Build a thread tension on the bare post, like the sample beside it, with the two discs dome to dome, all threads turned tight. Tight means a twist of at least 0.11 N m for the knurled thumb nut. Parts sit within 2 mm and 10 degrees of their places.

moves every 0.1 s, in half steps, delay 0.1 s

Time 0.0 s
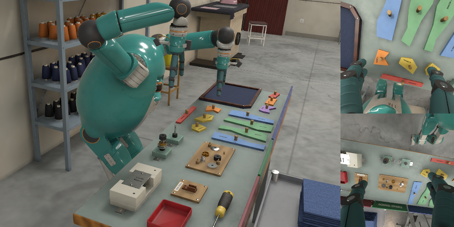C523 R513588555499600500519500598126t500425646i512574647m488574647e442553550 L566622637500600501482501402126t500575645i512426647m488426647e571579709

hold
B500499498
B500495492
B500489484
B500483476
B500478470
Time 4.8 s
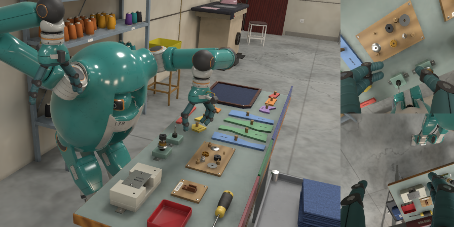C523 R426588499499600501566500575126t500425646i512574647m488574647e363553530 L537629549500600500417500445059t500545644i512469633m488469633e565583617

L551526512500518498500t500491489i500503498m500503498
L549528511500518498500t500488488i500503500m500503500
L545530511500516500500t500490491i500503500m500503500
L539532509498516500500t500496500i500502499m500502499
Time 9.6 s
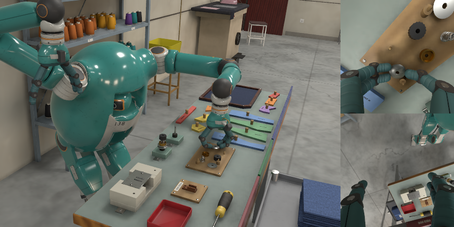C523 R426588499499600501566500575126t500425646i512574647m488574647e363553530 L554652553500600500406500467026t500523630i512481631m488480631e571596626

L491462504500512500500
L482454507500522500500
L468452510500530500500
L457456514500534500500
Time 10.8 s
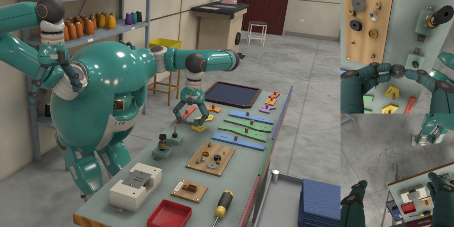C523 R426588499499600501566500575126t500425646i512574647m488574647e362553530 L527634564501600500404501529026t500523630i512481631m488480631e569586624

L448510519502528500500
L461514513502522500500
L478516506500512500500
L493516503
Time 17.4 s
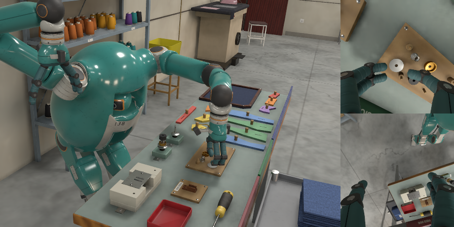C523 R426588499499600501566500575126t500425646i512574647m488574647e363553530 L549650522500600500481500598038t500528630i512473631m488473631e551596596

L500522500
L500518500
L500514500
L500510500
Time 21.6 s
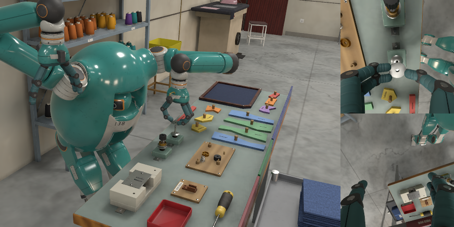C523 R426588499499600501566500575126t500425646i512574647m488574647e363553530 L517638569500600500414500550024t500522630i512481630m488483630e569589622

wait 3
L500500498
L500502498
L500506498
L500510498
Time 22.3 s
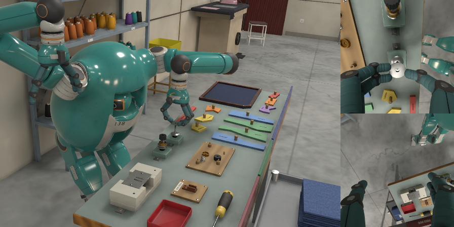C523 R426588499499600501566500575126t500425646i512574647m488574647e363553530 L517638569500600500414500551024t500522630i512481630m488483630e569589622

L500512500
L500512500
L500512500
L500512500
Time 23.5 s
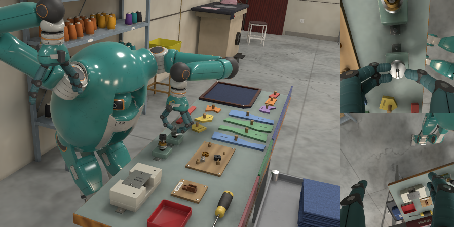C523 R426588499499600501566500575126t500425646i512574647m488574647e363553530 L517646569500600500414500551024t500523630i512481630m488483630e569594622

L500506500
hold
L500502500
L500504500
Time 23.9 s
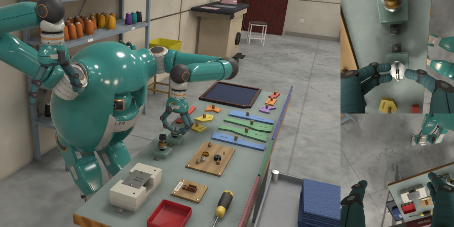C523 R426588499499600501566500575126t500425646i512574647m488574647e363553530 L517647569500600500414500551024t500523630i512481630m488483630e569595622

hold
Lt500496499m500502500
hold
Li500504499m500503499
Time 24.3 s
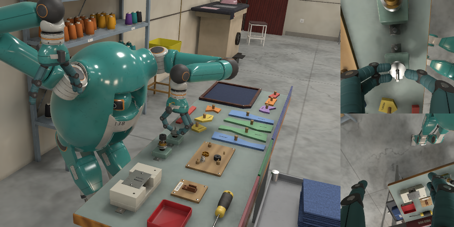C523 R426588499499600501566500575126t500425646i512574647m488574647e363553530 L517647569500600500414500551024t500522629i512481630m488483631e569595622

L500500500
hold
hold
hold
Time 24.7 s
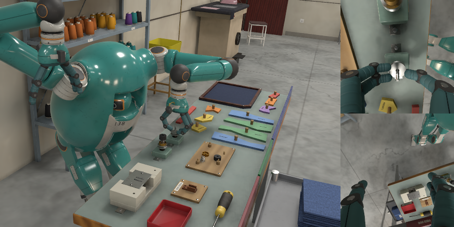C523 R426588499499600501566500575126t500425646i512574647m488574647e363553530 L517647569500600500414500551024t500522630i512481631m488483631e569595622

L500500500
hold
hold
hold
L500502500500498500500t500497499i500502499m500502499
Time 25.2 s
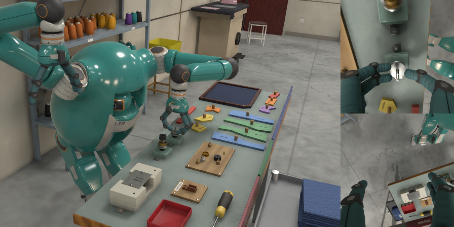C523 R426588499499600501566500575126t500425646i512574647m488574647e363553530 L517647569500600500414500551024t500522630i512481631m488483631e569595622

L502502500502494500500t500499500i500501500m500501500
L502502500502492500500t500501500i500499500m500499500
L500502500500492500500t500503500i500497500m500497500
L500502500500494500500t500504500i500496500m500496500
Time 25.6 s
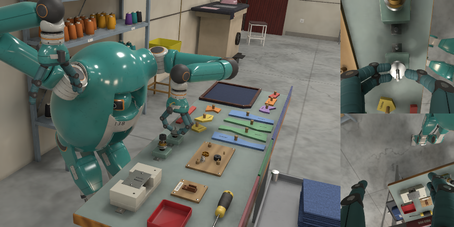C523 R426588499499600501566500575126t500425646i512574647m488574647e363553530 L517647569500600500411500546025t500523630i512480631m488482631e569595622

L500500500500494500500t500505500i500495500m500494500
L500492500t500502500m500494500
L500482500
L500470500t500499500
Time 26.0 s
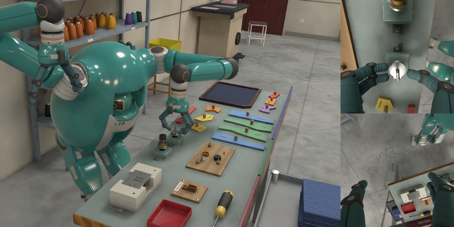C523 R426588499499600501566500575126t500425646i512574647m488574647e363553530 L517645569500600500410500544034t500527630i512475631m488476631e569594622

L502464498500498500500t500497500i500502500m500501500
L515462487500486500500i500502500
L528464473500472500500
L536474462500466500500
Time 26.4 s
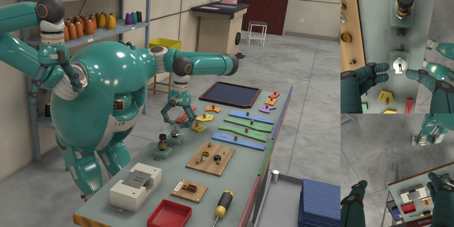C523 R426588499499600501566500575126t500425646i512574647m488574647e363553530 L520637566500600500406500534031t500524630i512477631m488476631e569589622

L541484457500466500500
L543492455500464500500
L545496456500464500500
L545504454500464500500
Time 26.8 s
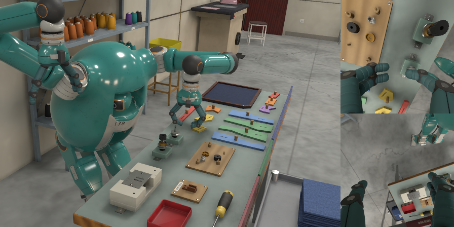C523 R426588499499600501566500575126t500425646i512574647m488574647e363553530 L529635557500600501400500509030t500524630i512477631m488477631e567588619

L543508453500464500500
L543514455500466500500
L543520457498466500500
L538530460498464500500
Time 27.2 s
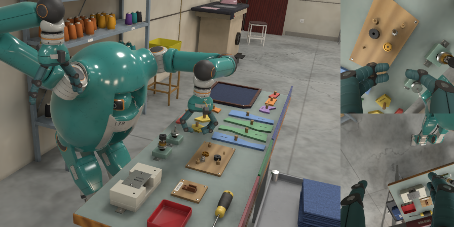C523 R426588499499600501566500575126t500425646i512574647m488574647e363553530 L538638547499600501402499483030t500524630i512477631m488477631e566590615

L535534466500466498500
L525534474500472498500
L516532483500478500500
L508524491498486500500
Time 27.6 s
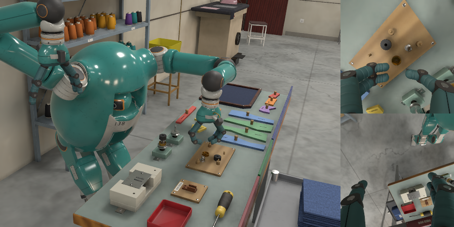C523 R426588499499600501566500575126t500425646i512574647m488574647e363553530 L544645541499600501408500462030t500524630i512477631m488477631e564593612

L502514498
L500506500
L500502500
hold
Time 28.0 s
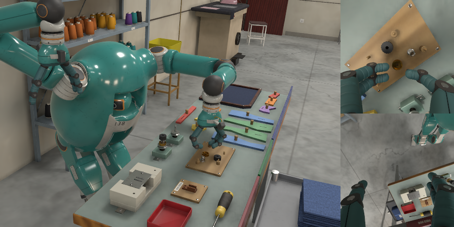C523 R426588499499600501566500575126t500425646i512574647m488574647e363553530 L544647541500600500408500460030t500524630i512477631m488477631e564594612

hold
L498510500500490500500
L496520499500480500500
L498526500500484500500
L500524500
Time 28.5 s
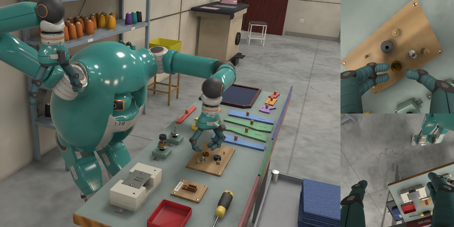C523 R426588499499600501566500575126t500425646i512574647m488574647e363553530 L544650541500600500413500451030t500524630i512477631m488477631e564596612

L500522500500498500500
L500518500
L500514500
L500508500
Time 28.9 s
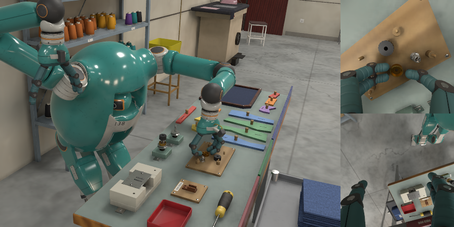C523 R426588499499600501566500575126t500425646i512574647m488574647e363553530 L544654541500600500413500450030t500524630i512477631m488477631e564598612

L500504500
Lt500497500i500504500m500504500
Lt500496500i500505500m500505500
Li500505500
Lt500497500i500505500m500505500
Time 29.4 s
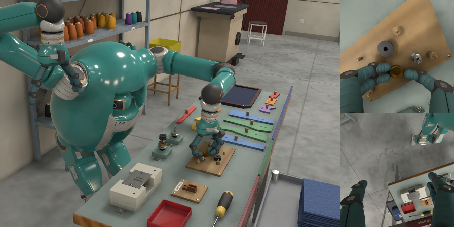C523 R426588499499600501566500575126t500425646i512574647m488574647e363553530 L544655541500600500413500450023t500521630i512481630m488481630e564598612

Lt500497500i500505500m500505500
Lt500497500i500502500
Lt500502500i500499500m500505500
Lt500500499i500501500m500501500
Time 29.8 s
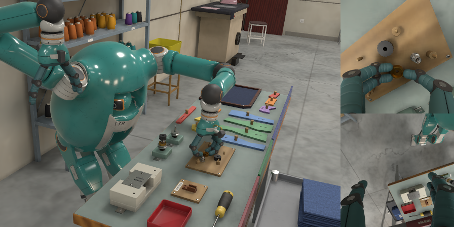C523 R426588499499600501566500575126t500425646i512574647m488574647e363553530 L544655541500600500413500450019t500520630i512483631m488484631e564598612

Lt500497498i500503499m500502499
Lt500494497i500505498m500502498
hold
Lt500494498m500504498
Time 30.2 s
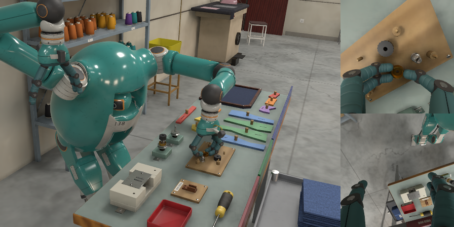C523 R426588499499600501566500575126t500425646i512574647m488574647e363553530 L544655541500600500413500450018t500519629i512484630m488485630e564598612

Lt500495499i500505499m500504499
hold
hold
L500494500
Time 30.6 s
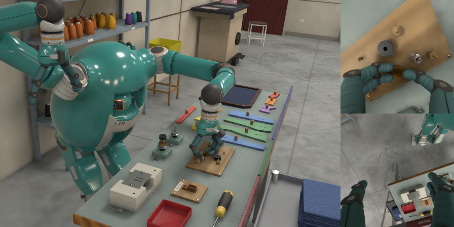C523 R426588499499600501566500575126t500425646i512574647m488574647e363553530 L544655541500600500413500450018t500519629i512484631m488485630e564598612

L500486500
L500474498
L500464500500498500500
L492456509500490500500e501468504
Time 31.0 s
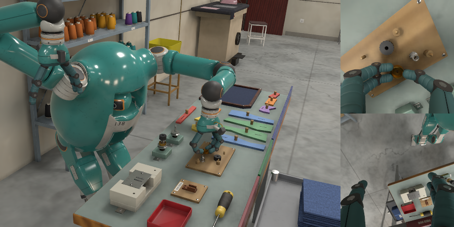C523 R426588499499600501566500575126t500425646i512574647m488574647e363553530 L544650541500600500413500450018t500519629i512484631m488485631e564596612

L484448517500480500500
L470446531500472500500
L460452541500468500500
L452462550502466500500
